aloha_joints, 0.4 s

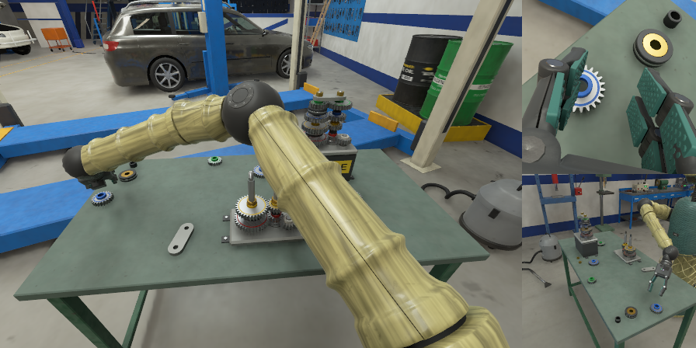R joints 111 -12 61 71 -109 -45 -101, 881 395 104, 68 28 -68, 37 -93 -1, 51. Torso joints 498. Base. Head -11 35. Camera 137 -17 584, 80 -16 -58, -20 -98 0
[1.929, -0.202, 1.061, 1.241, -1.894, -0.786, -1.761, 0.45, 0.498, 0.000, 0.000, 0.000, -0.198, 0.615]

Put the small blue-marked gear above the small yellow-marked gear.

[1.869, -0.273, 1.060, 1.101, -1.871, -0.747, -1.849, 0.45, 0.499, 0.000, 0.000, 0.000, -0.197, 0.615]
